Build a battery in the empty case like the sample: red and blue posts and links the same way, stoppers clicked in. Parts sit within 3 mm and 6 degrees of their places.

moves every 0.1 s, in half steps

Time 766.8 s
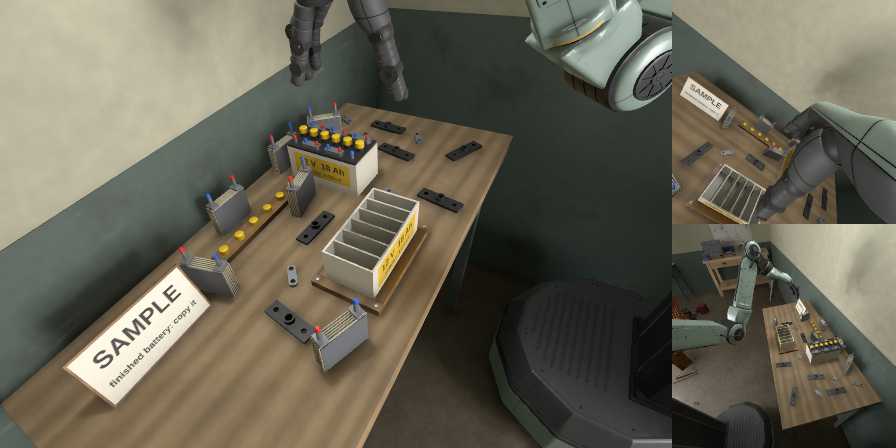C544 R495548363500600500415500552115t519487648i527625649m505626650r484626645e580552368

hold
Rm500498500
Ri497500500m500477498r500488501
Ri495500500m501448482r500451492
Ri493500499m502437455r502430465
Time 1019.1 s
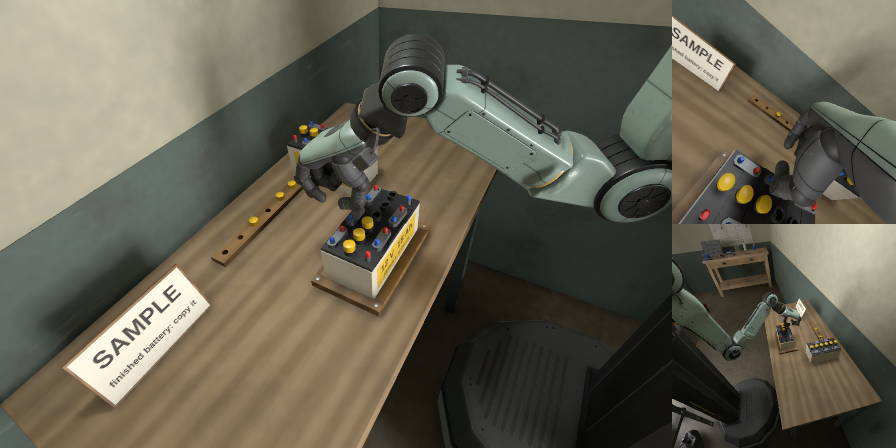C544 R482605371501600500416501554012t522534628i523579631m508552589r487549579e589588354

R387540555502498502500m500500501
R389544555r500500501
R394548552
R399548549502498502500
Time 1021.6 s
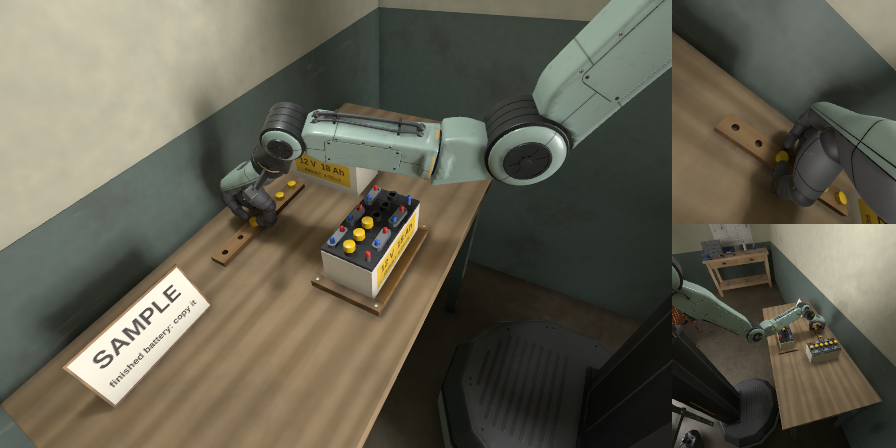C544 R441631391500600500414500552012t522534628i523578631m508552589r487549580e554575363

hold
Ri500495500
Ri501495500
Ri500495500
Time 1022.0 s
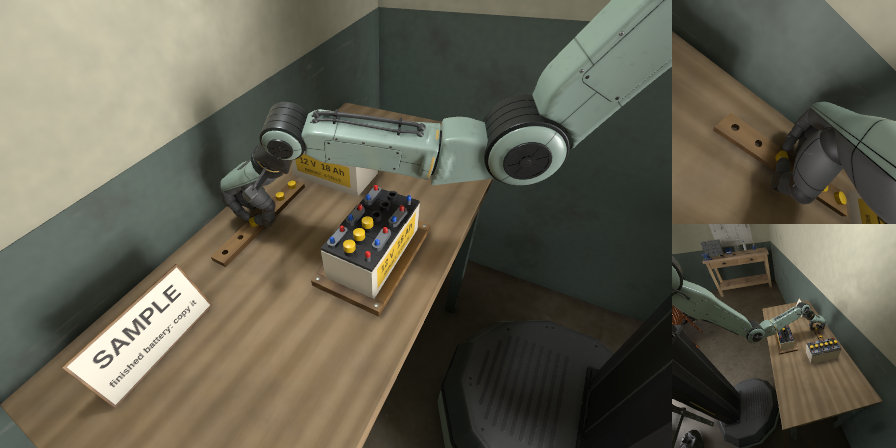C544 R441631391500600500414500552004t522539628i524572631m508552589r487549580e554575363

Rt500501501i500495500
Rt500499500i500499499
Rt501502499i501498498m500500498r500500498
Rt501504497i501496497m500500496r500500496
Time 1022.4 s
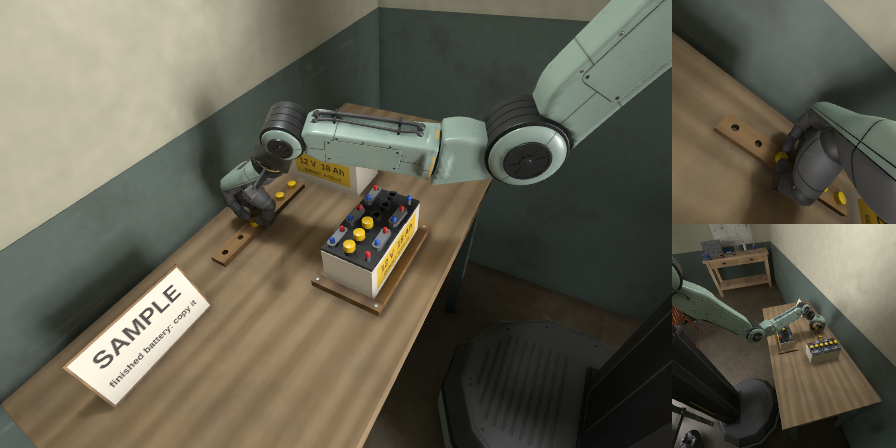C544 R441631391500600500414500552004t522538629i524570630m508552589r487549579e554575363

R500498500
R502484500t501506498i501493498m500500496r500500496
R507466497t500504499i500495499m500500496r500500497
R527450490t500502499i500497499m500500496r500500497
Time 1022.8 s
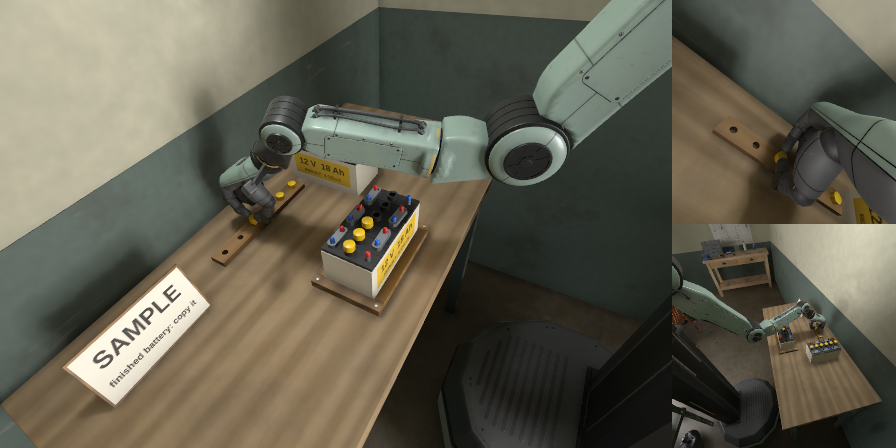C544 R442627391500600500414500552004t522538629i524569631m508552583r487549574e554575363

R551440483t500503499m500500496r500501497
R571442475500502500500m500501498
R582444471t501504498i501496498m500501498r500501498
R593448467t501505498m500501498r500501498
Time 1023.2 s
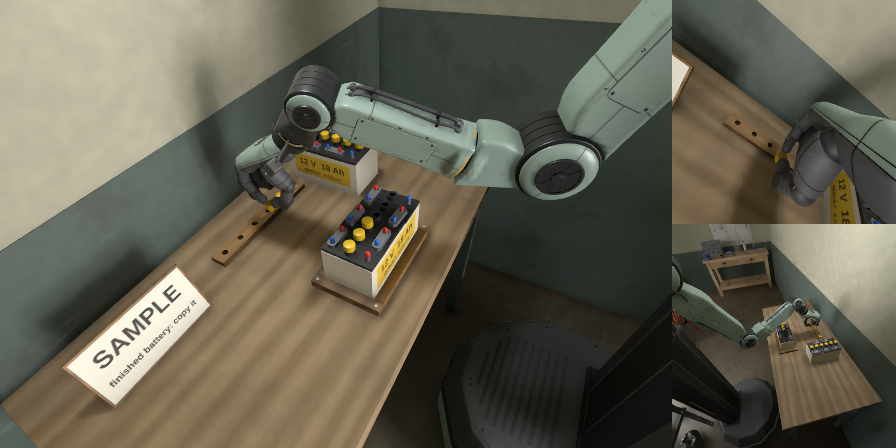C544 R456614386498600500415498552004t522538629i524569631m508553580r487550571e566581360

R600450465i501495498m500501498r500501498
R602456463499502496500t500506497i501494497m500501498r500501498
R604460464m500500498r500501498
R607466462
